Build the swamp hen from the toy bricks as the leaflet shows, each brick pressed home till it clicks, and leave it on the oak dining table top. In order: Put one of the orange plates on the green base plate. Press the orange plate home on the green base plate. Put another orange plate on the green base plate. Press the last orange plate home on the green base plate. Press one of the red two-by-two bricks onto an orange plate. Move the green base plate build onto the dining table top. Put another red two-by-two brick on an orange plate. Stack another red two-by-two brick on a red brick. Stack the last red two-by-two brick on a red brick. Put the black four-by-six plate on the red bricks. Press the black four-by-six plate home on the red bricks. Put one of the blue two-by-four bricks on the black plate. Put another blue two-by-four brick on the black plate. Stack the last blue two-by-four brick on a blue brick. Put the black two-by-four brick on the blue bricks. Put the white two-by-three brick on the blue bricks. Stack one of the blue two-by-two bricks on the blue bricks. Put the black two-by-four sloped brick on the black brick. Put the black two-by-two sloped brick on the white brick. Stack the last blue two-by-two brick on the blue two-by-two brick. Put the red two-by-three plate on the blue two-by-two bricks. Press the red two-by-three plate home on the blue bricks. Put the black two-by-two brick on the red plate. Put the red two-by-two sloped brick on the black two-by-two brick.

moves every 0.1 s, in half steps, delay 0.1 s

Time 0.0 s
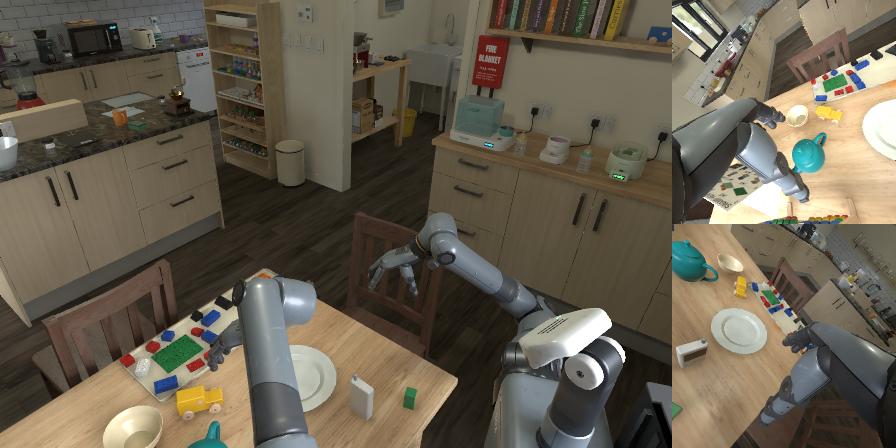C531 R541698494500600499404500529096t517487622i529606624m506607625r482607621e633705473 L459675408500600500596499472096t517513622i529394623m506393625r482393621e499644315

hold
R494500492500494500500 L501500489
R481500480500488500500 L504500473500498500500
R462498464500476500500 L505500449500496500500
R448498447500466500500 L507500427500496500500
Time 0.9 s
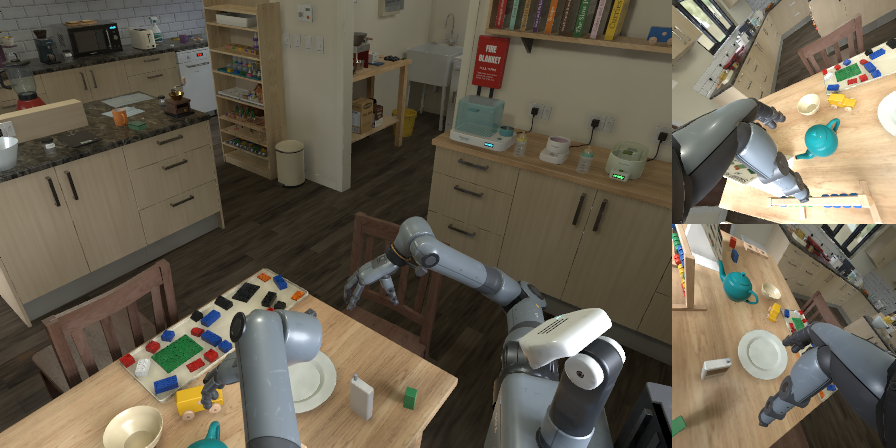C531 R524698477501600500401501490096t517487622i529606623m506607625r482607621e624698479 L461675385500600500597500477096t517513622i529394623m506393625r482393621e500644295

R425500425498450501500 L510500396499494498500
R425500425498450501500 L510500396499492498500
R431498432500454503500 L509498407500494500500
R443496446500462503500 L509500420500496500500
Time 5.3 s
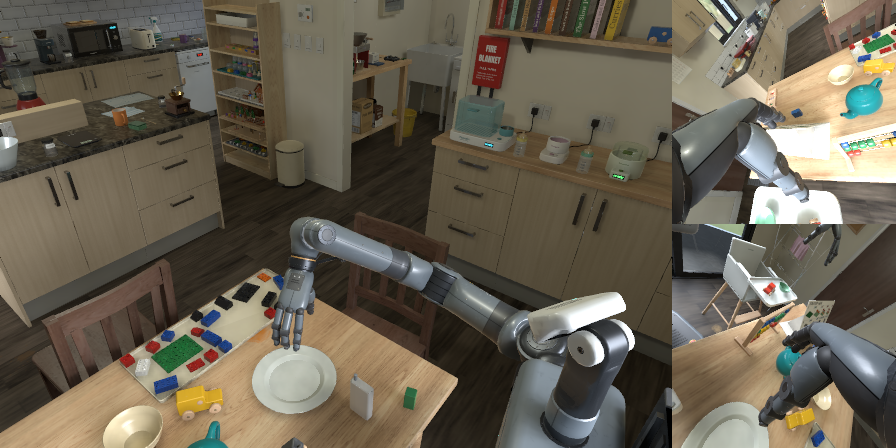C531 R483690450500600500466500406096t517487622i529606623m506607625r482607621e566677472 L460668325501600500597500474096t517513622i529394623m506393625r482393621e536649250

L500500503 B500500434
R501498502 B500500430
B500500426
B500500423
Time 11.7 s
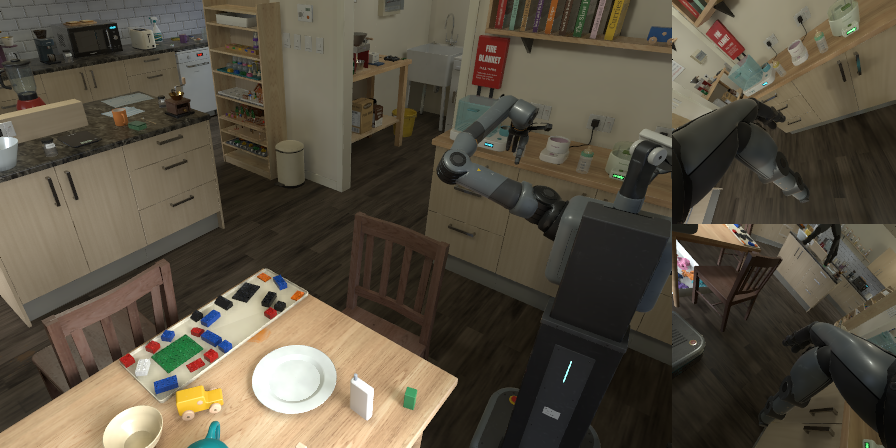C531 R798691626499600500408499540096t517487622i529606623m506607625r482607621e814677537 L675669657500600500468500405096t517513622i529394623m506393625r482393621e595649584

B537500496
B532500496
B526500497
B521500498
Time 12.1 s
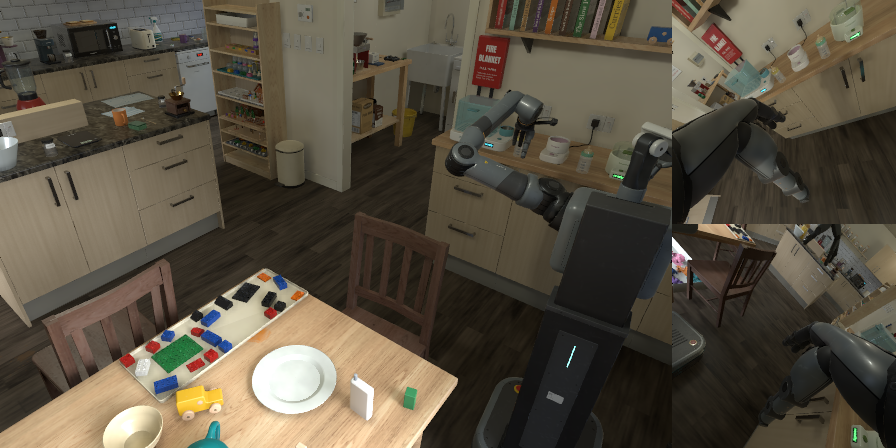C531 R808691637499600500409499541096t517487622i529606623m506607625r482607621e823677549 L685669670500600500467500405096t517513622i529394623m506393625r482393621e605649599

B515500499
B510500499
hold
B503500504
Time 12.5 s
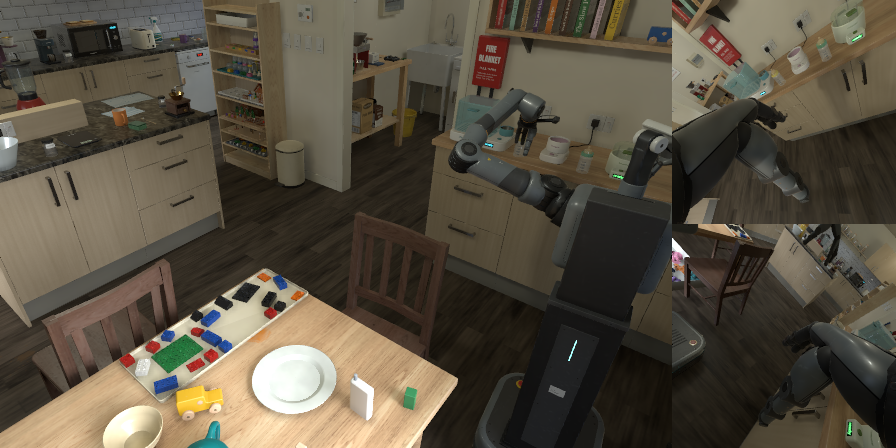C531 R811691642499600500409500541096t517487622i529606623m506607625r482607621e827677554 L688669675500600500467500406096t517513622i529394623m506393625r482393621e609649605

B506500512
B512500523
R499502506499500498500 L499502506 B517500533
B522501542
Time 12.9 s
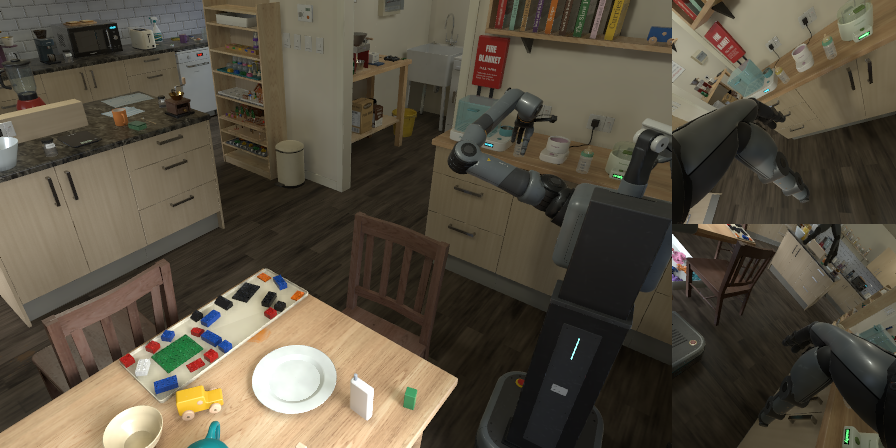C531 R808690648500600500407499537096t517487622i529606623m506607625r482607621e828677560 L684668676500600501471501404096t517513622i529394623m506393625r482393621e608649605

B527501550
R497500503 L497500500 B531501556
B535502562
B538502570
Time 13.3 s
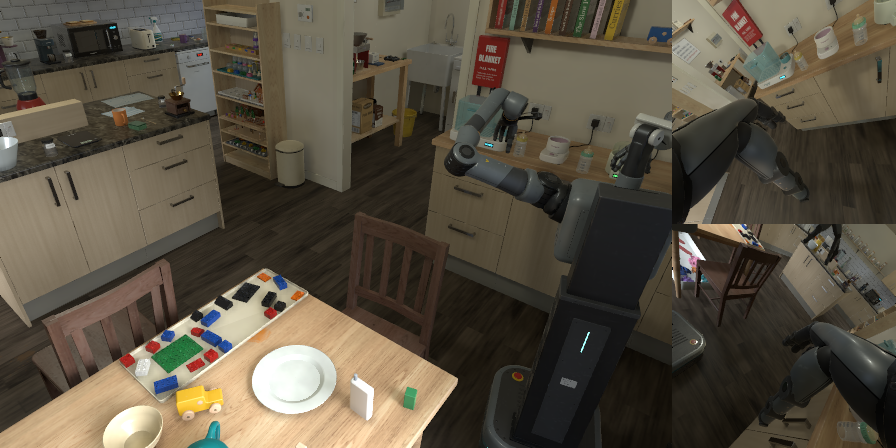C531 R795690673500600500403500523096t517487622i529606623m506607625r482607621e828677587 L668668682500600500486500401096t517513622i529394623m506393625r482393621e605649600

L498502501 B540503575
R497500503 B542503578
L496500498 B544504581
B545504582
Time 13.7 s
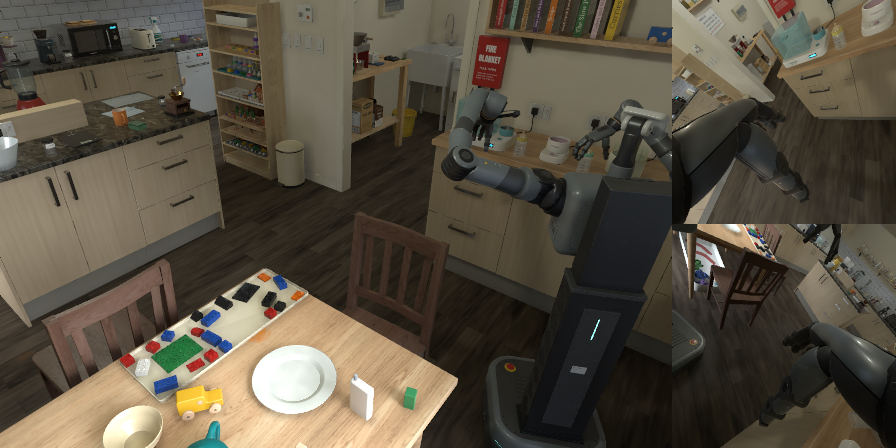C531 R770690706500600500400500500096t517487622i529606623m506607625r482607621e821677628 L644668685500600500508500400096t517513622i529394623m506393625r482393621e601649591

B545504582
B545504579
B544504577
B542504575
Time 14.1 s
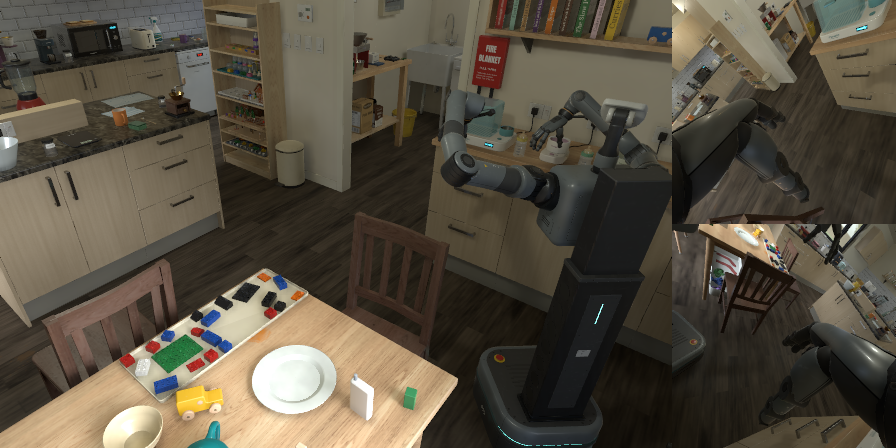C531 R734690734500600500403500475096t517487622i529606623m506607625r482607621e803677671 L617668682500600500533500406096t517513622i529394623m506393625r482393621e599649580

B539503570
B537503565
B534503559
B530502553
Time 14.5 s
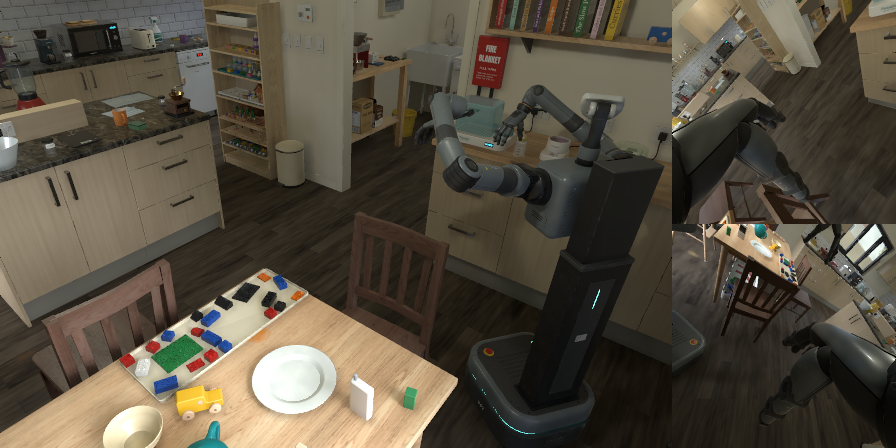C531 R698690750500600500411500455096t517487622i529606623m506607625r482607621e779677704 L595668675500600500552500415096t517513622i529394623m506393625r482393621e599649571

L500500500 B526502544
R503498497 L503498500 B521502536
B516501529
R506498498 B511501520
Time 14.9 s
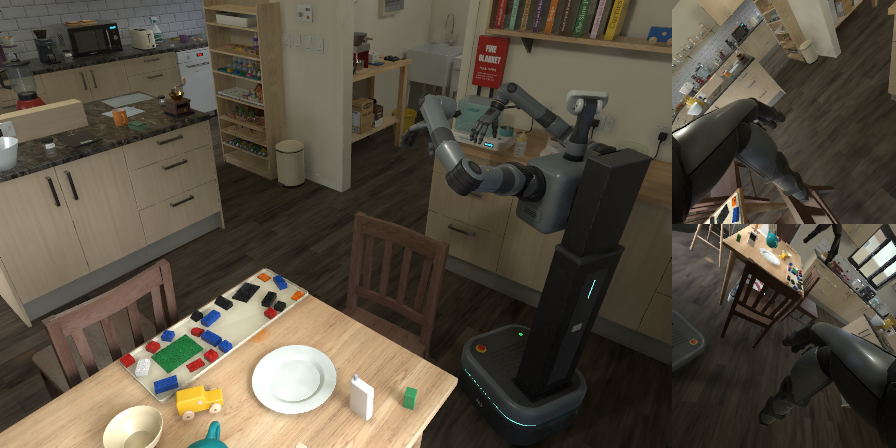C531 R674691756501600500417500444096t517487622i529606623m506607625r482607621e758677723 L582669669500600500563500422096t517513622i529394623m506393625r482393621e600649565

B507501512
L503498500
B502501503
B505501505
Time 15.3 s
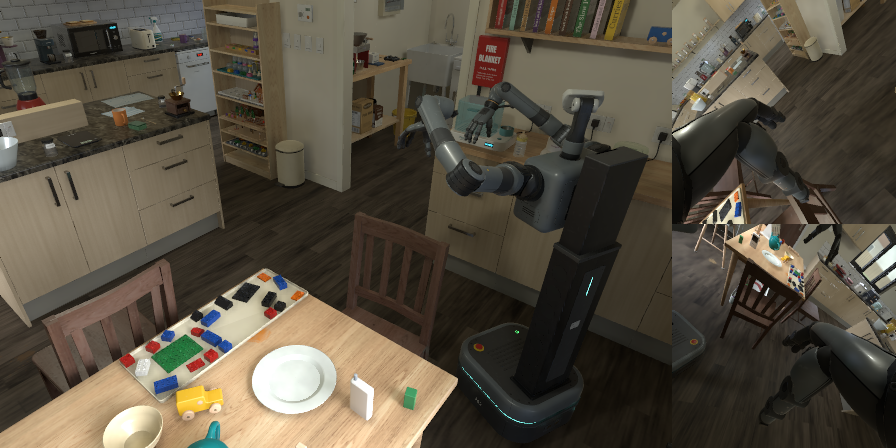C531 R670690757501600500419500442096t517487622i529606623m506607625r482607621e753677728 L580668668500600500565500424096t517513622i529394623m506393625r482393621e600649565

B510501507
B513501507
B516501506
B519501506
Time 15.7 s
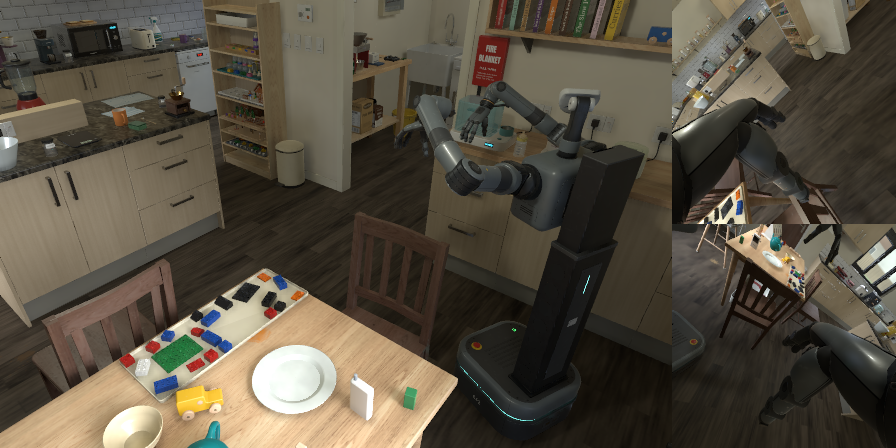C531 R664690760500600500420500440096t517487622i529606623m506607625r482607621e749677732 L577668668500600500567500426096t517513622i529394623m506393625r482393621e599649565

R503500500 B523501506
B526501507
B529501508
L498502501 B532501508
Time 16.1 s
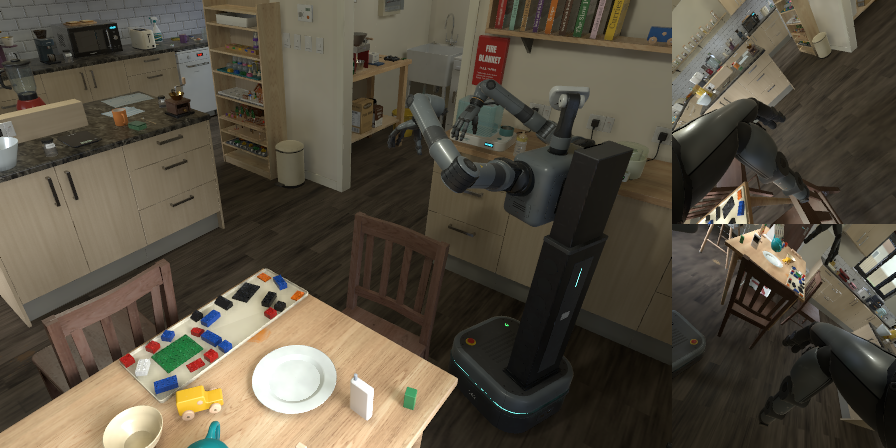C531 R654690767500600500423500437096t517487622i529606623m506607625r482607621e741677742 L570668672500600500570500428096t517513622i529394623m506393625r482393621e597649570

B535501509
B538500511
B541500512
B544500514
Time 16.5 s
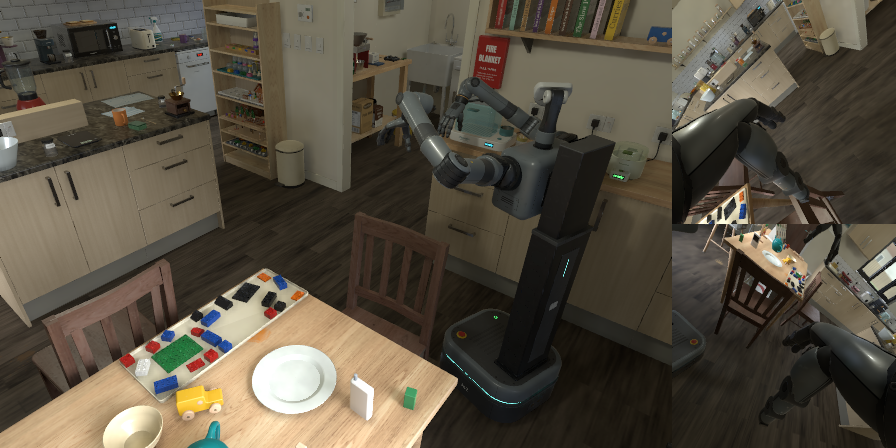C531 R640690778500600500426500433096t517487622i529606623m506607625r482607621e727677756 L560668679500600500573500432096t517513622i529394623m506393625r482393621e592649578

B547500517
B549500519
B551501521
R497500500 B554501523
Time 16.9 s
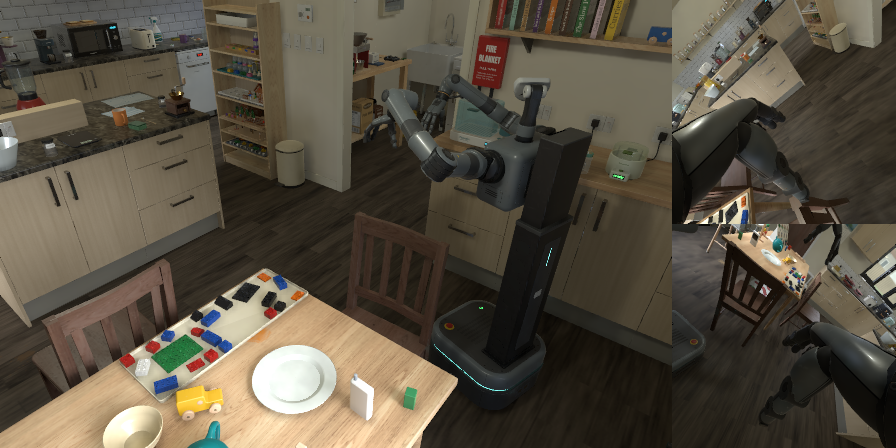C531 R620690792500600500430500429096t517487622i529606623m506607625r482607621e709677774 L546668688500600500577500436096t517513622i529394623m506393625r482393621e584649589

L499500498 B557501524
B559501524
B561501527
B562501528
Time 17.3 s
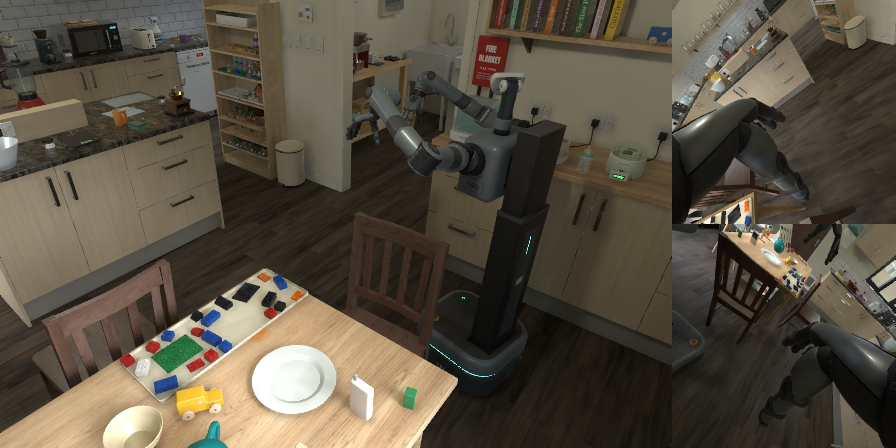C531 R593690806500600500436500423096t517487622i529606623m506607625r482607621e685677795 L529668697500600500582500443096t517513622i529394623m506393625r482393621e575649600

B564501529
B566501530
B568501532
B570502533
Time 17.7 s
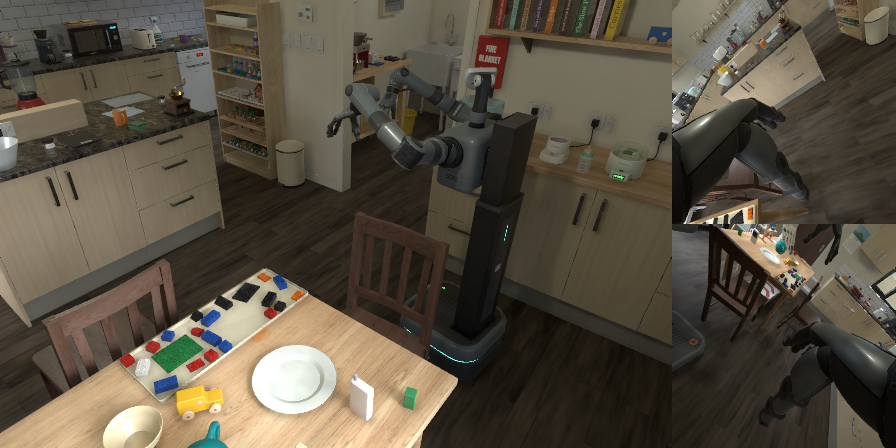C531 R563690820500600500443500418096t517487622i529606623m506607625r482607621e655677817 L508668705500600500587500450096t517513622i529394623m506393625r482393621e563649613

B571502534
B572502534
B573502533
B574502534
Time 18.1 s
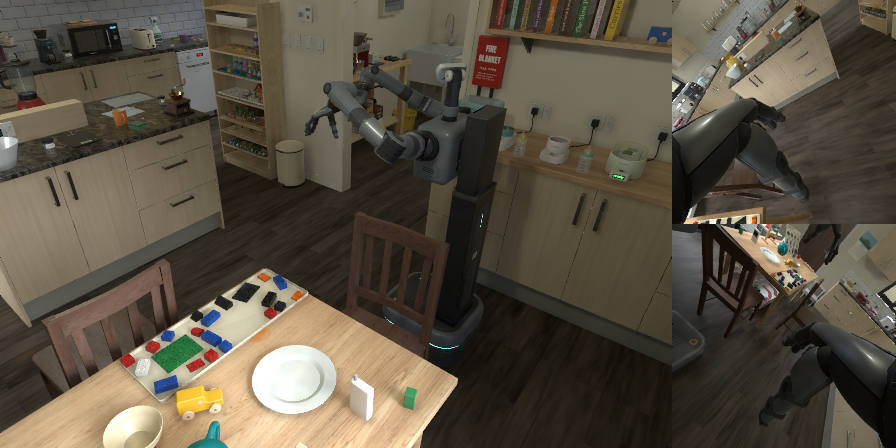C531 R528690831500600500451500413096t517487622i529606623m506607625r482607621e620677837 L485668711500600500591500459096t517513622i529394623m506393625r482393621e549649625

B574502535
B575503535
B576503536
B576503534
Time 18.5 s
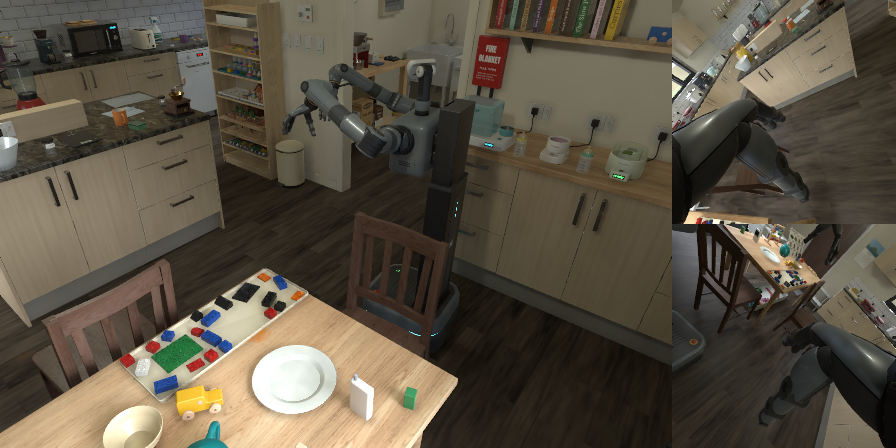C531 R490690839500600500461500408096t517487622i529606623m506607625r482607621e581677855 L460668715500600500595500469096t517513622i529394623m506393625r482393621e533649636

B576502533
B576502534
B576503535
B576503537
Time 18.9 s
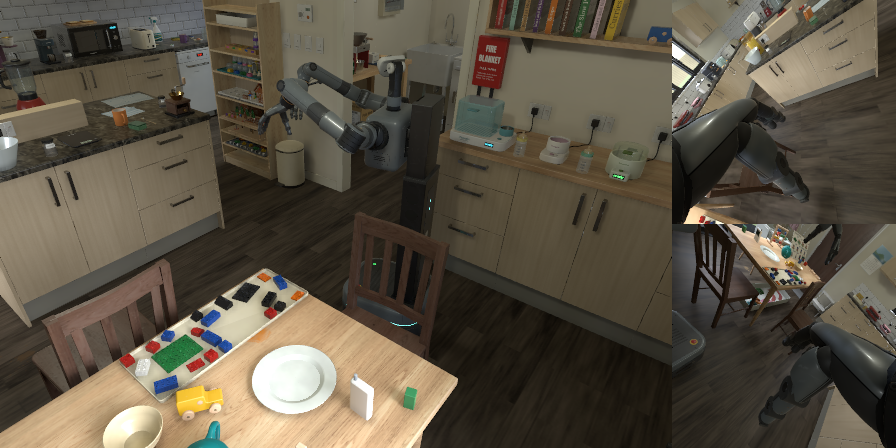C531 R451690844500600500471500404096t517487622i529606623m506607625r482607621e540677869 L434668717500600500598500479096t517513622i529394623m506393625r482393621e515649647

B576503534
B575503533
B574503533
B573503532
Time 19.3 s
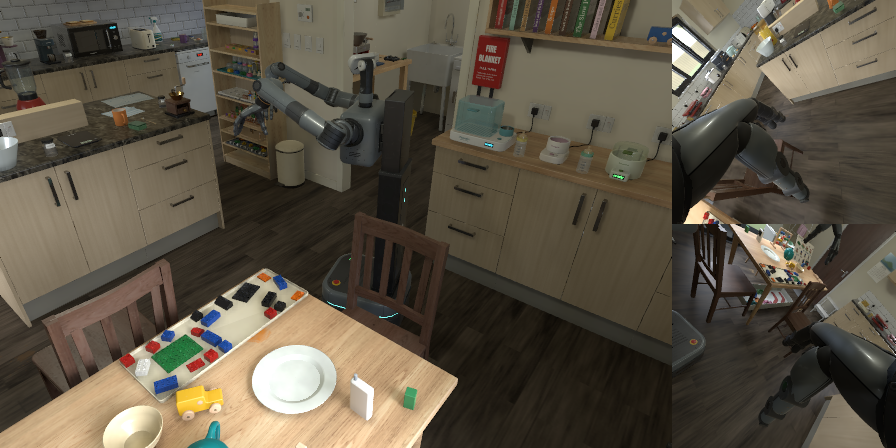C531 R411690843500600500482500402096t517487622i529606623m506607625r482607621e497677878 L409668715500600500600500490096t517513622i529394623m506393625r482393621e497649654

B572502531
B571502531
B570502532
B568502532
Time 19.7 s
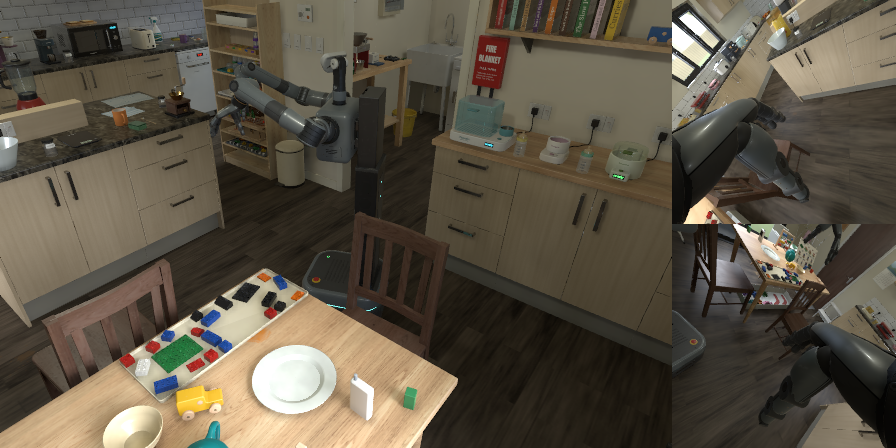C531 R374690839500600500491500400096t517487622i529606623m506607625r482607621e456677883 L385668712500600500600500500096t517513622i529394623m506393625r482393621e478649660

B567502530
B565502529
B563502528
B561502527
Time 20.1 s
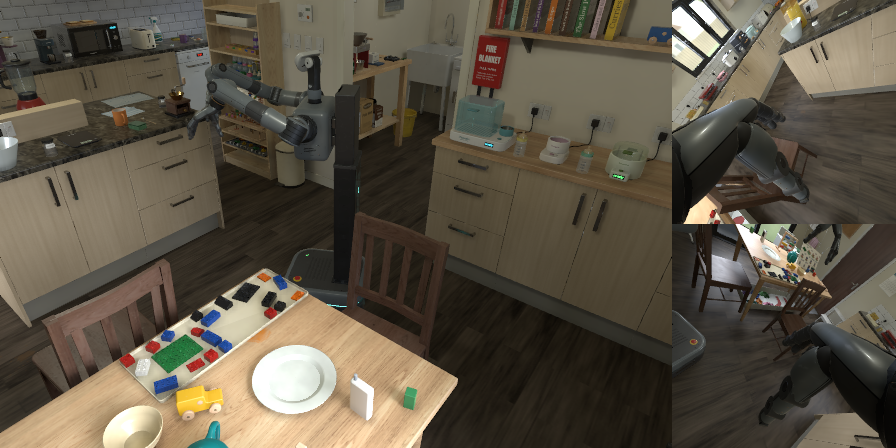C531 R341690832500600500501500400096t517487622i529606623m506607625r482607621e418677883 L363668706500600500600500510096t517513622i529394623m506393625r482393621e461649663

B559502526
B557502525
B555501523
B553501521
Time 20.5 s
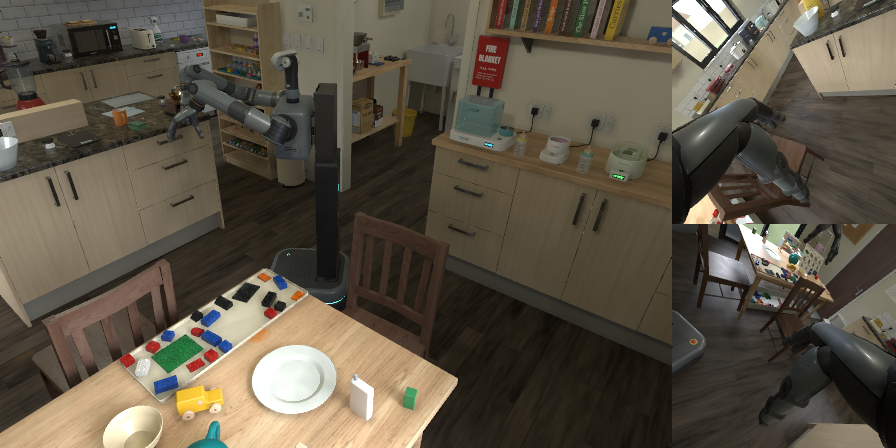C531 R312690822500600500509500400096t517487622i529606623m506607625r482607621e383677880 L344668700500600500598500518096t517513622i529394623m506393625r482393621e445649665

B550501521
B547501522
B544501520
B542501518
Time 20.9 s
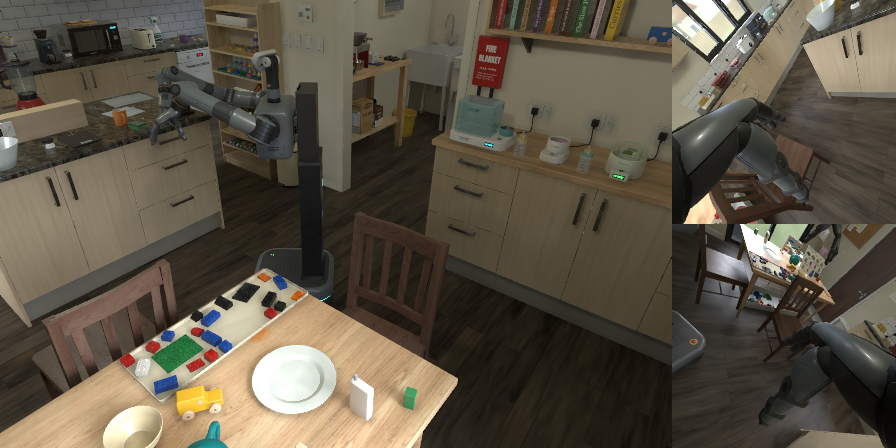C531 R288691814500600500516500401096t517487622i529606623m506607625r482607621e355677875 L329668693500600500597500525096t517513622i529394623m506393625r482393621e431649665

R504498502 B539501516
B536501514
R501500502 B533500513
L501498502 B530500512
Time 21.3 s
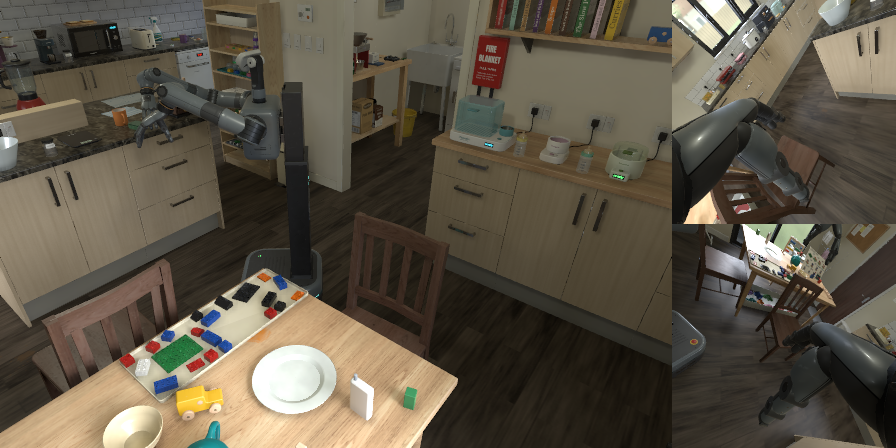C531 R270690805500600500521500402096t517487622i529606623m506607625r482607621e333677871 L317668687500600500595500530096t517513622i529394623m506393625r482393621e421649665

B526500511
B523500511
B520500509
B517500508
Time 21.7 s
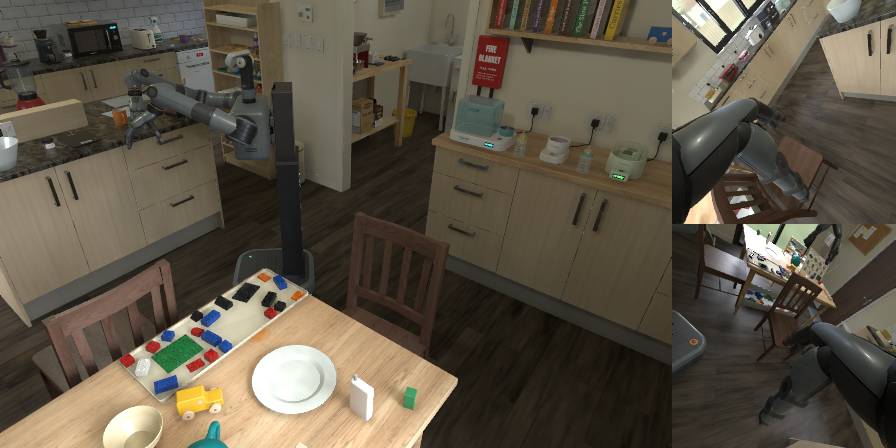C531 R258690800500600500525500403096t517487622i529606623m506607625r482607621e318677867 L309668683500600500594500533096t517513622i529394623m506393625r482393621e413649664

B514500507
B511500506
L503500500 B507500505
B504500503
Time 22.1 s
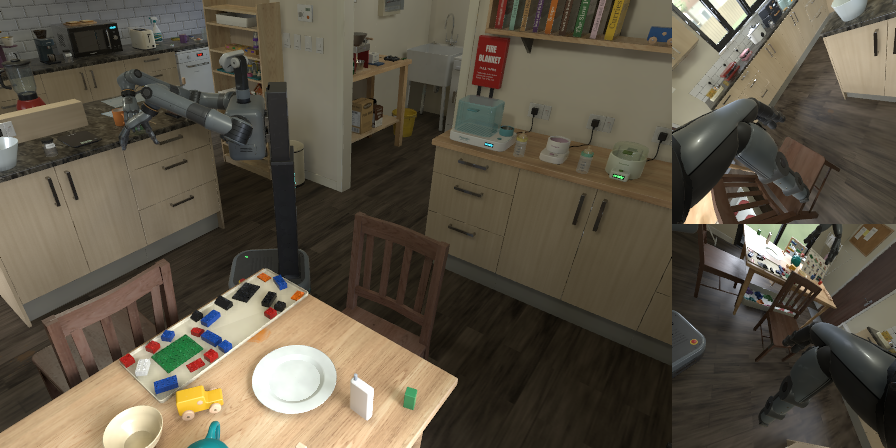C531 R253690797500600500526500403096t517487622i529606623m506607625r482607621e310677865 L305668681500600500594500534096t517513622i529394623m506393625r482393621e409649664

B502500504
B503500510
B507500520
B512501530
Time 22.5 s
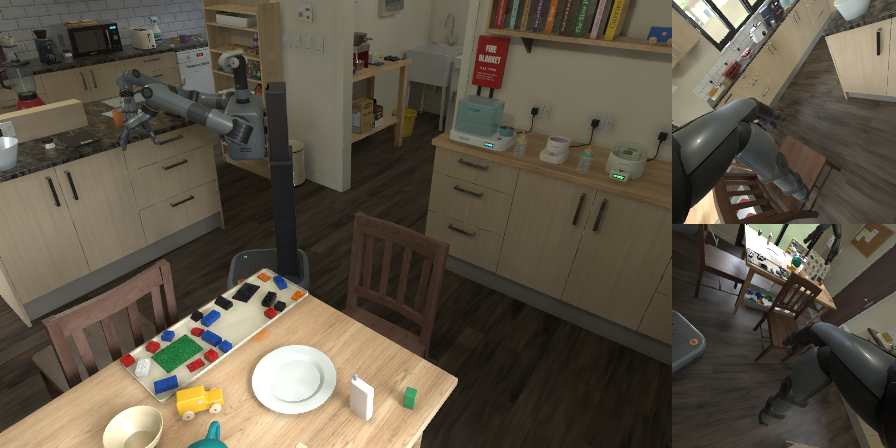C531 R251690794500600500528500404096t517487622i529606623m506607625r482607621e308677863 L306668680500600500593500536096t517513622i529394623m506393625r482393621e409649664

R496502495 L498502494 B516501538
B520501544
R500500497 B523501550
B526501557
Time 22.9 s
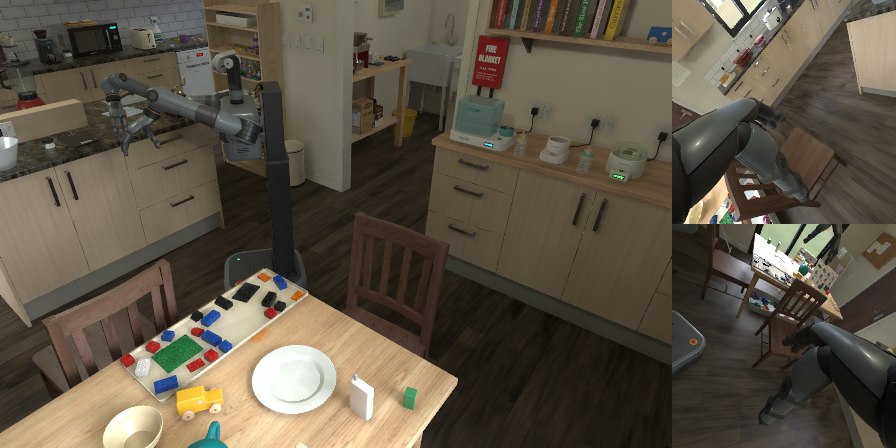C531 R244690774500600500540500408096t517487622i529606623m506607625r482607621e293677851 L313668666500600500588500547096t517513622i529394623m506393625r482393621e417649664

B528502564
R499500496 L502500499 B530502570
B532502574
B534502576
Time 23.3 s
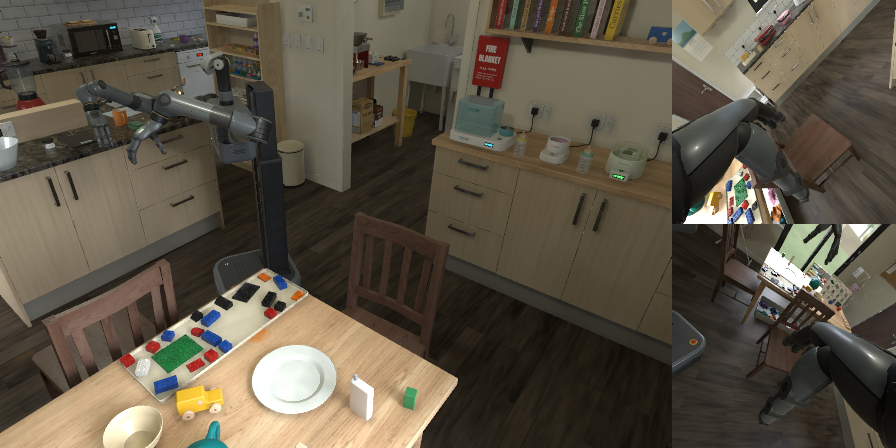C531 R237690734500600500560500420096t517487622i529606623m506607625r482607621e265677818 L329668646500600500575500566096t517513622i529394623m506393625r482393621e431649668

B534503580
L500500500 B534503582
B535503580
B534503577
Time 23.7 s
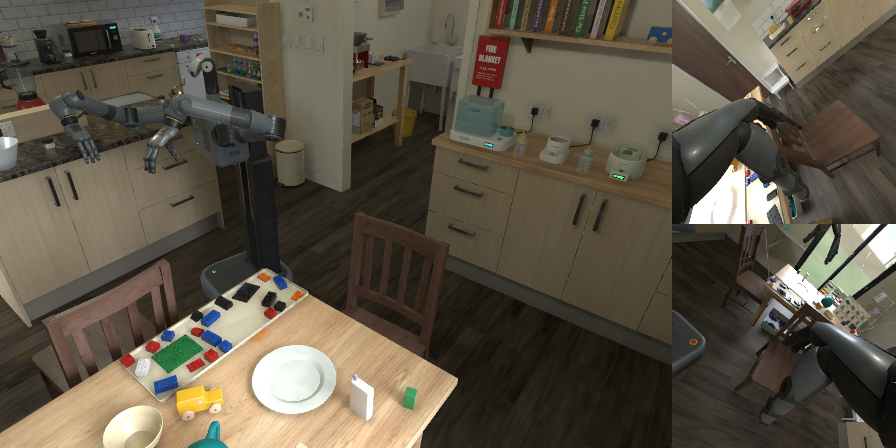C531 R239690696500600500576500435096t517487622i529606623m506607625r482607621e250677789 L347668630500600500559500581096t517513622i529394623m506393625r482393621e441649673

B533503575
B531503572
B529502566
B527502561
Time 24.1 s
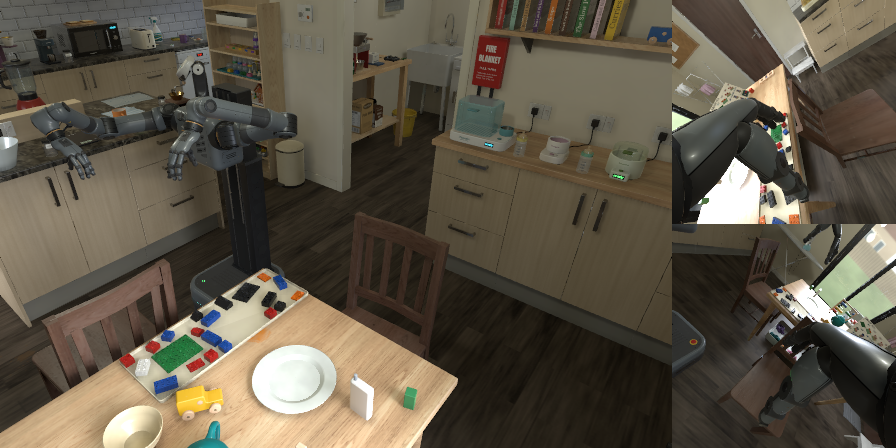C531 R249690658500600501589500454096t517487622i529606623m506607625r482607621e239677750 L370668618500600500539500592096t517513622i529394623m506393625r482393621e452649682

B524502555
L498500501 B521502548
R500500503 B517501539
R498498504 B513501531
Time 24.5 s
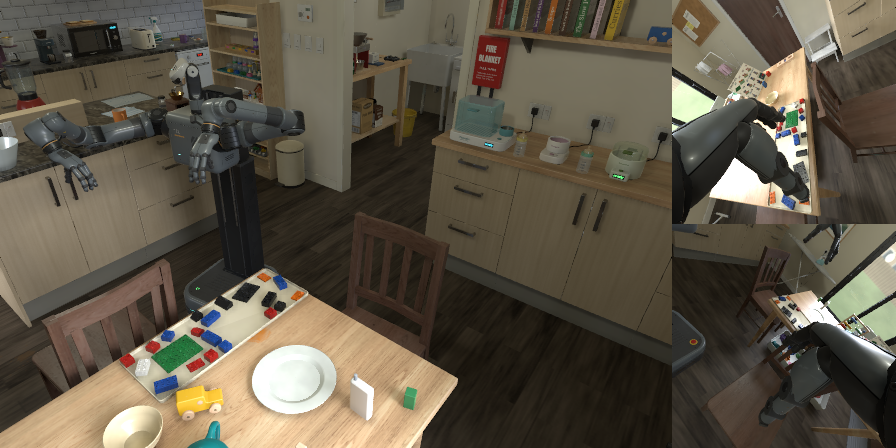C531 R262690633500600501595500468096t517487622i529606623m506607625r482607621e237677720 L387669613500600500523500597096t517513622i529394623m506393625r482393621e458649690

B509501523
R498498504 L498498504 B506501515
R498500504 L497498503
hold
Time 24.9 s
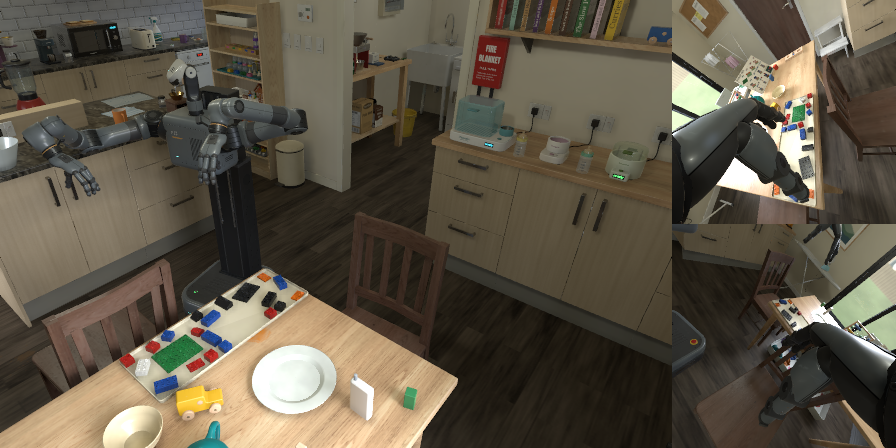C531 R267690625500600500596500474096t517487622i529606623m506607625r482607621e237677708 L393668612500600500518500598096t517513622i529394623m506393625r482393621e461649693

L498498501
hold
hold
hold
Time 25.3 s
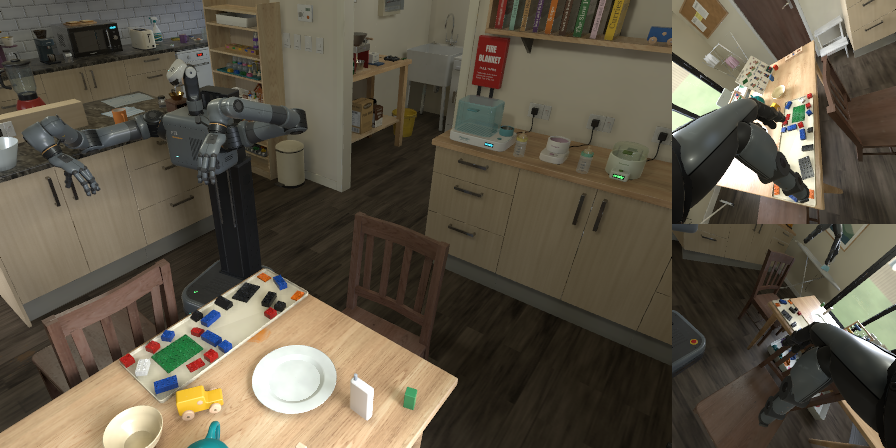C531 R267690625500600500596500474096t517487622i529606623m506607625r482607621e237677709 L393668612500600500518500598096t517513622i529394623m506393625r482393621e460649692

hold
hold
hold
B500500501
B503500505
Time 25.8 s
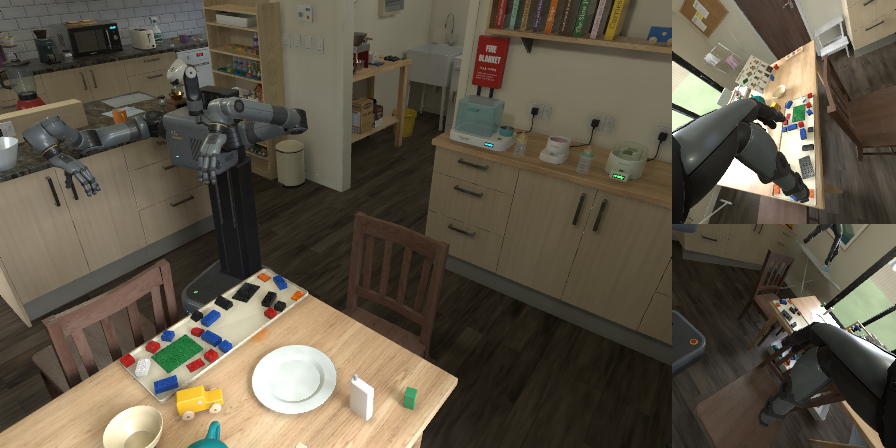C531 R267690625500600500597500474096t517487622i529606623m506607625r482607621e237677708 L393668612500600500518500598096t517513622i529394623m506393625r482393621e461649693

B506500512
B510500520
B514500526
B518500533
